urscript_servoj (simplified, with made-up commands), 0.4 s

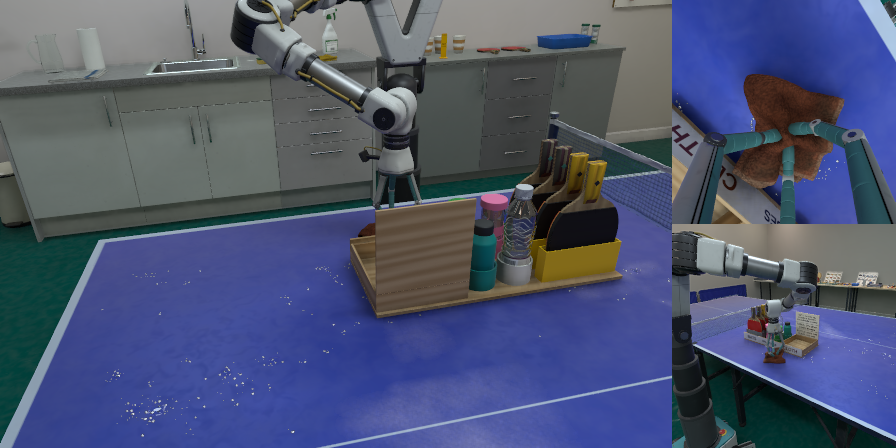R joints 77 42 -110 94 -104 62 127, 456 -160 30, 0 0 -100, -35 94 0, 13, tips 0 -8 198, 16 4 198, -7 11 198. Torso joints 452. Base. Camera 1500 -492 576, -88 16 -44, 19 98 -4
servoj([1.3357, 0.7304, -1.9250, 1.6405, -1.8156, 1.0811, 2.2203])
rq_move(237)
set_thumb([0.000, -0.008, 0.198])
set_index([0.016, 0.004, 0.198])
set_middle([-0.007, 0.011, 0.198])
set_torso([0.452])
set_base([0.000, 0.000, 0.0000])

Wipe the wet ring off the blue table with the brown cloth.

servoj([1.3162, 0.7518, -1.9339, 1.6501, -1.8383, 1.0589, 2.2211])
rq_move(255)
set_thumb([0.000, 0.010, 0.191])
set_index([-0.009, -0.005, 0.189])
set_middle([0.010, -0.006, 0.189])
